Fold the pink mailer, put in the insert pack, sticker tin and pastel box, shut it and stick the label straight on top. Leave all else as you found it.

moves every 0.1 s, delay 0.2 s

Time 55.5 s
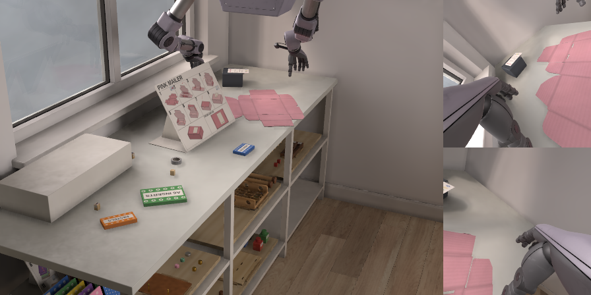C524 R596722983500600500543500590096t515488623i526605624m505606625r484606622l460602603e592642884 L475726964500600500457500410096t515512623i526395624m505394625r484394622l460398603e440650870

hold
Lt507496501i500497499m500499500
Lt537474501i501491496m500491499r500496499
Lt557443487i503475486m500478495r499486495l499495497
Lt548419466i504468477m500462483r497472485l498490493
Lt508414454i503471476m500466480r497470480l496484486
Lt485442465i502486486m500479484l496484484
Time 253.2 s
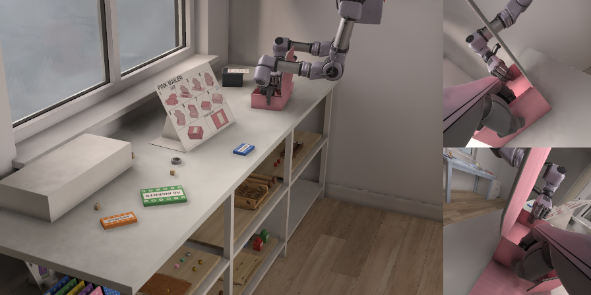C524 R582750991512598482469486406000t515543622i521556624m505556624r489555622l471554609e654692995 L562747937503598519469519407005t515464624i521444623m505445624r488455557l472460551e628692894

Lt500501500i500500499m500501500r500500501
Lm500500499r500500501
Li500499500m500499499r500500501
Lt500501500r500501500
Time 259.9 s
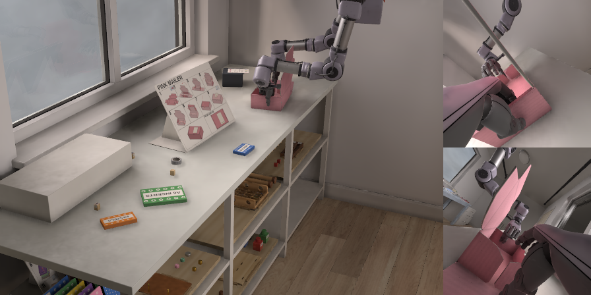C524 R573739996483577439476437426092t515493624i525600626m505600626r484600622l462595607e655687999 L562747937503598520470520407008t515466624i521444624m505442624r488455557l472460551e628692893

R519493536507500499500t500502500m500499500r500499500l500501500 Lt500497499r500500501
R516501539507500498500t500504501i500499500
R514506538506500498500t500509502i500496501m500497501r500498500 Lt500497498
R510514527504500498500t500501500i501500500m500499500
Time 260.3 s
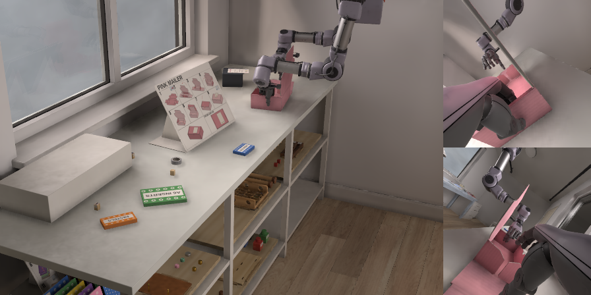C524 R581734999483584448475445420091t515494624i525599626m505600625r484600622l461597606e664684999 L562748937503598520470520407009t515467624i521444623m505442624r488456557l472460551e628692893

R506520512t500505500i500498500m500498500r500498500l500499500 Lt501496499i500503499
R503525504t500496499i500501500m500499500r500499500l500501500 Lr500500502
R501524502t500499500r500499500l500499501
R500517497t500506500i500496500m500497500
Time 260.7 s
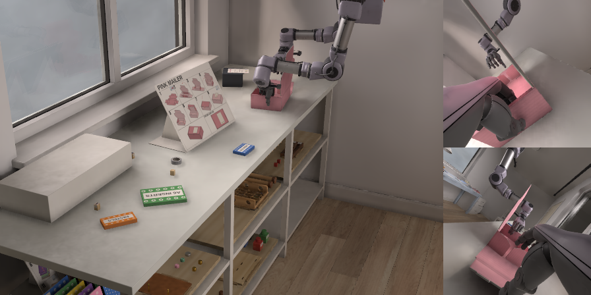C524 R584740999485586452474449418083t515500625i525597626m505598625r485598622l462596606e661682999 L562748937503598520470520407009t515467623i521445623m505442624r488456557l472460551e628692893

R498509490t500500499i500498499m500499500r500499500l500501499 Lt501496499i500503499
R497504487t500501500i500501500m500499500l500501500
R497501487t500496499i500501499r500499500l500501500 Lt501495499
R497501486i500499500r500499500 Li500503500
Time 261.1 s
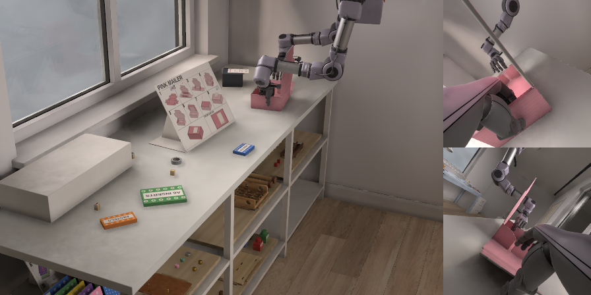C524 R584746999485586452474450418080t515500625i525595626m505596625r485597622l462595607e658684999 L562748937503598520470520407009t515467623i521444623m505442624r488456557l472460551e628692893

R498500487t500500499i500500499m500499500r500499500l500499501
R498492489499500500500i500499500m500500499r500498500l500499501
R499483490498500501500t500506501i500497501m500499500r501494500l501496502 Lt500495499i500503499r500500502
R498478490497500501500t500513501i500494501m500497500l501495502
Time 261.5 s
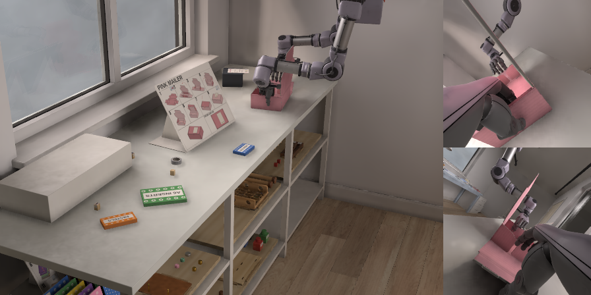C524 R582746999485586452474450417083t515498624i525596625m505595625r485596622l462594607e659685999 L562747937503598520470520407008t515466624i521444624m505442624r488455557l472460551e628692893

R497477487497500501500t500502501i500498500r500499500l500499500 Li500503498
R496475482497500501500t500499500i500502499m500499500r500499500l500499500
R494473477496500501500t500504500i500501500m500499500r500498500l500499500
R491472470496500501500t500515500i500496501m500498500 Lt501496499
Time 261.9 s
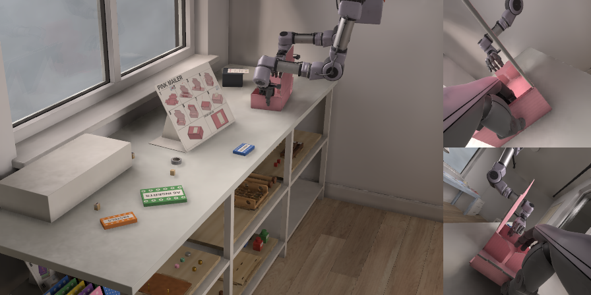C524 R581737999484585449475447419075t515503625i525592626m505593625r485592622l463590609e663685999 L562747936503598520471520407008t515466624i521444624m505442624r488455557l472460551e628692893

R487472464496500501500t500516500i500494501m500497500
R482477457496500501500t500510500i500497500m500499500
R479485454496500501500t500502500m500497500 Li500504499
R478496453496500501500t500503499i500497499m500495500r500496500l500500499
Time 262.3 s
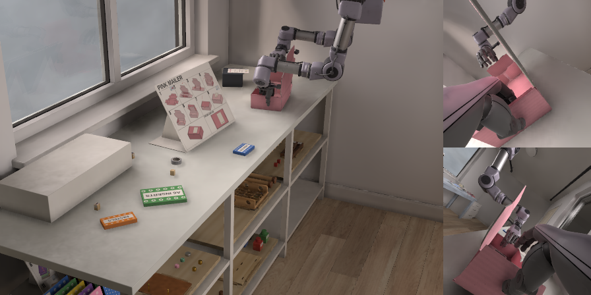C524 R576725996483582445476443422062t515512625i524589626m505591625r485589622l464586610e662689999 L562747936503598520471520407008t515466624i521444623m505442624r488455557l472460551e628692893

R479506456497500501500t500504499i500496499m500495500r501494500l501498499
R484520464498500501500t500507499i500495500m500495500
R489527473t499495500i500497500
R496521485t499492501 Li500504498
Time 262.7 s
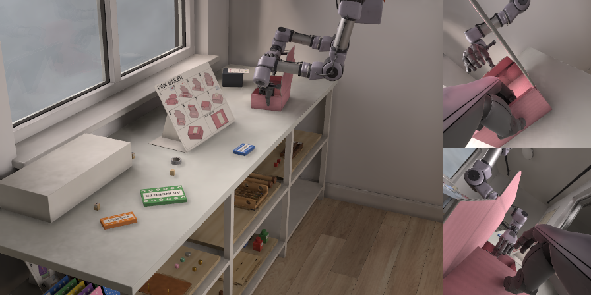C524 R567724977482579442476439424055t515516624i524585625m505586625r486585622l464583610e654692999 L562747937503598520470520407008t515466624i521444624m505442624r488455557l472460551e628692893

R500509495t499490501
R501502500t500493500 Lr500500501
R502499503t500498500i500499500m500498500r500498500l500498500
R507488516503500499500t500505500i500498500m500499500
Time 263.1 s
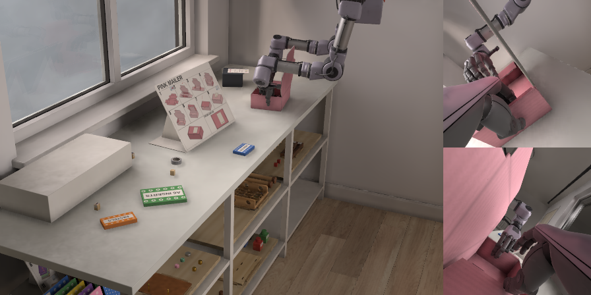C524 R565731972482579441477438425057t515511625i524583625m505583625r486584622l464584609e651692997 L562747937503598520470520407008t515466624i521444623m505442624r488455557l472460551e628692893

R512476532506500498500t500513499i500494500m500497500r500498500l500498500
R516471542507500498500t501519497i499490499m500495499
R518474544505500498500t500496500i500501500m500499500r500499500
R520484546503500498500t500489501i500504500 Lt501497498r500500501
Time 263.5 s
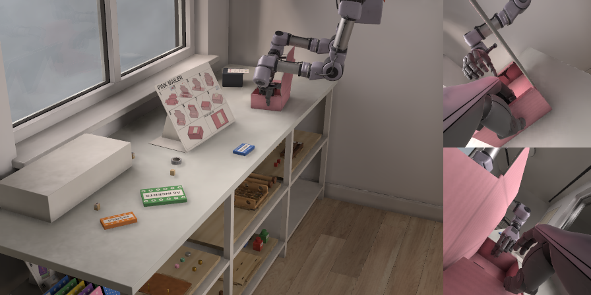C524 R567724981483582446476443421045t515520624i523578625m505581625r486582622l465581609e656691999 L562747937503598520470520407008t515466624i521444623m505442624r488455557l472460551e628692893

R522493550t499485501
R524502551t500491500
R524507549t500499500 Lt500496499
R522516545t500502500
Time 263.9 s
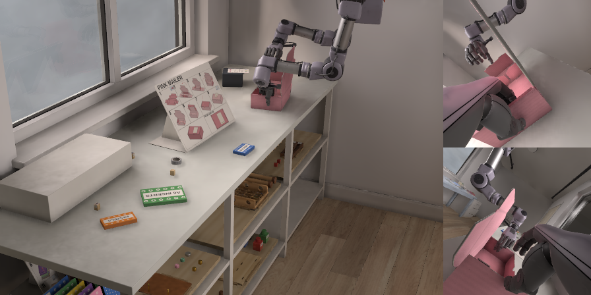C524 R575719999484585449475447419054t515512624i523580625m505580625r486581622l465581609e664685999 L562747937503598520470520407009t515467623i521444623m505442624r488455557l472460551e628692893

R520523540t500503500
R513518525t500502500
R506507509 Lt501495500
hold
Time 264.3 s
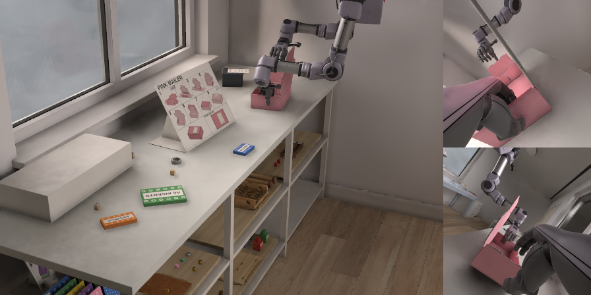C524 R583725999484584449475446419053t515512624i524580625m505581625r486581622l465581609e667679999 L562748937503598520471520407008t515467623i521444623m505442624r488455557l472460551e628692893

hold
hold
Rt500498500i500504501m500501500r500499500
Rt500490501i501512502m500508501r501485495l502493500
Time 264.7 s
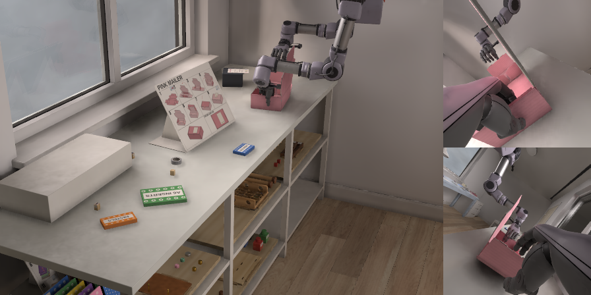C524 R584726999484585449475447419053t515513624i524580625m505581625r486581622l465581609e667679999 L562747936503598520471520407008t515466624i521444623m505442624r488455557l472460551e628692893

Rt500482500i502516501m500517501r503466477l505475494
Rt500480499i502519498m500522500r502464458l508458471
Rt500485498m500517499r501479456l506467454 Lt500496498
Ri501507498r500493473l502486461 Li500504499
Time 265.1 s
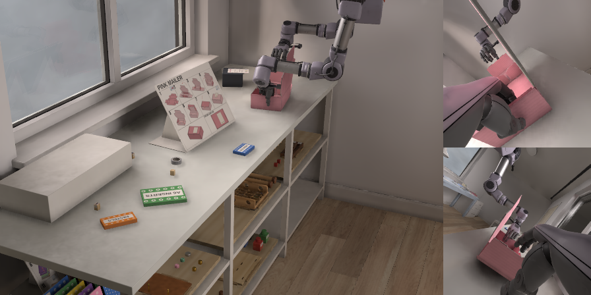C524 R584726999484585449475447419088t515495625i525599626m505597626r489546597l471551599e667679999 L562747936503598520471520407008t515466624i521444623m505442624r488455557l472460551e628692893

hold
Rr500500494l500501495
R501501500t500501501i500498501m500499500l500500498
R502502500t500504501m500498500
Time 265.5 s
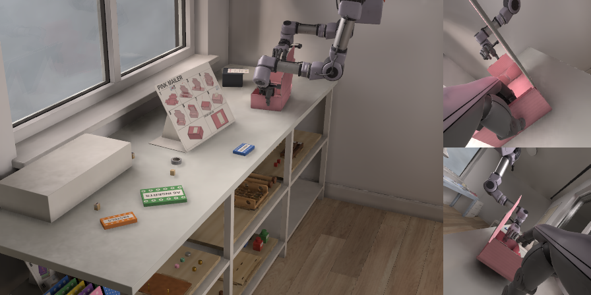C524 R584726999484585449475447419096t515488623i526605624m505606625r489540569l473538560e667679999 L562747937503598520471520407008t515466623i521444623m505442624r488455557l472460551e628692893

R503503499t500514504i500493502m500493501r500500497l500500498
R504504499501500500500t500503501i500497501m500498500r500499500l500501500
R504504499t500502500i500496500m500496500r500500501l500500501
R504503500t500500499m500497499l500500501 Lt501496499
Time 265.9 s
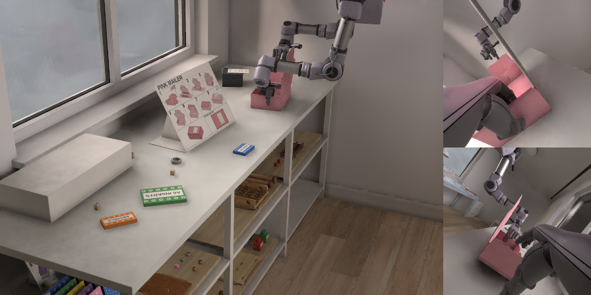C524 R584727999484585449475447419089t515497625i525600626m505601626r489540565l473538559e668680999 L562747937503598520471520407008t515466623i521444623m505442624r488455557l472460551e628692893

R504503499i500498499m500496499
R504503499t500503500i500497500m500495500
R504504499t500504500i500498500m500497500 Lt500495499
R504504500t500519501i499491501m500490500r500500498l500500498
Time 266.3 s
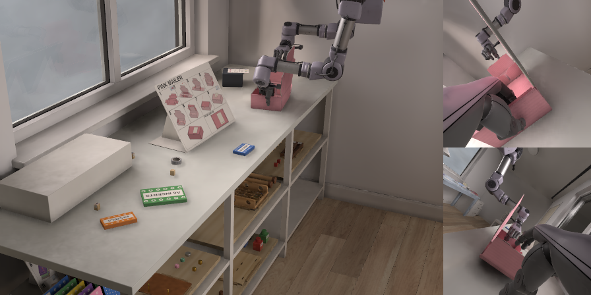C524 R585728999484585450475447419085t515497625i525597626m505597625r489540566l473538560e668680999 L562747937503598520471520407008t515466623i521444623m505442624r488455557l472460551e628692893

R504504500t500501500i500498500m500497500r500500499l500500499
R504503499t500499499i500497499m500496500r500500501l500500501
R504503499t500498499i500497499m500496500r500500501l500500501 Lt501495499
R504503499501500499500t500501499m500495500 Li500503498
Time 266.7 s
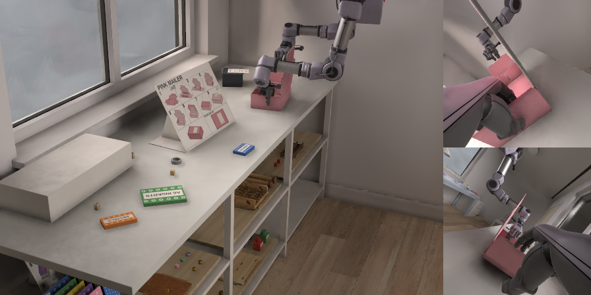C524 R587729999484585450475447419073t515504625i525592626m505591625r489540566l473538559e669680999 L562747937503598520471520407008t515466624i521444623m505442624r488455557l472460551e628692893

R504503500t500504500i499495500m500495500
R504503500t500505500i499494500m500495500
R504505500t500505500i499494500m500495500
R503513498501499500500t500504500i500495500m500496500
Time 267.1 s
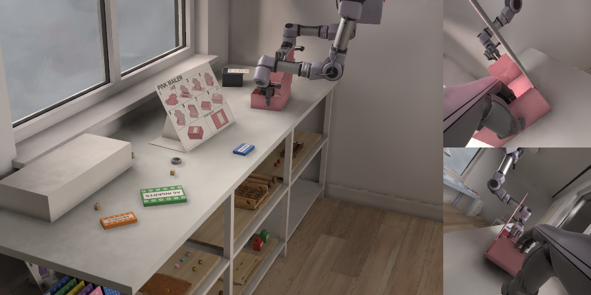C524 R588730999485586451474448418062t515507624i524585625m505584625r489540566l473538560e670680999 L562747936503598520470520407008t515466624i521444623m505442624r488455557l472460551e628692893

R502520494502499500500t500504500
R496511480501500500500t500510499i500495500m500495499r500500499l500500499
R491496467499501500500t500501500i500499500m500499500r500499500l500499500
R488489460498500500500t500499500i500501500m500501500r500500501l500500501 Lt500496499i500504499
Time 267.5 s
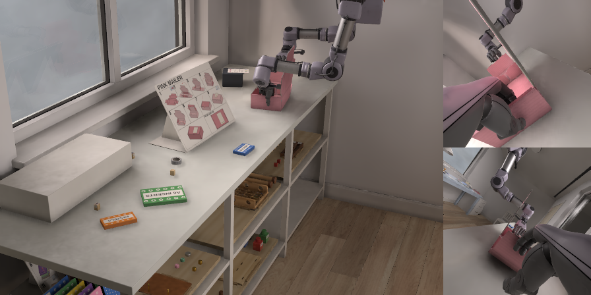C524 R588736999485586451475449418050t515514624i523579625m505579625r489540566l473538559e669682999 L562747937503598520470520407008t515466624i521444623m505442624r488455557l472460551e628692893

R489491459497500501500m500503501r500500501l500500501
R489498460
R490506463498500500500t500501500
R491514469t500501500m500499500
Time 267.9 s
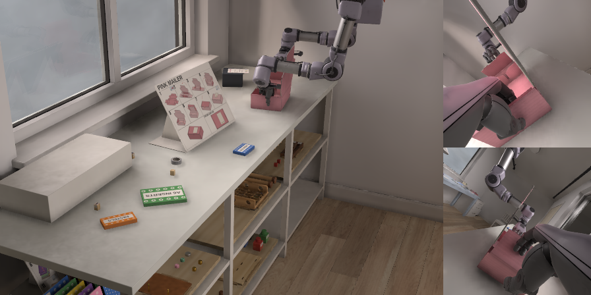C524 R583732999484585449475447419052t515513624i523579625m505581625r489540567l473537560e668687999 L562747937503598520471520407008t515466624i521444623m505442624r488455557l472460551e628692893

R494518476501500500500i500499500m500498500
R496520482505500499500t500505500i500498500r500500499l500500499
R497517485508500497500t500510499i500495500m500496499r500500497l500500498
R498514488513500496500t501514498i499493499m500494499l500500497
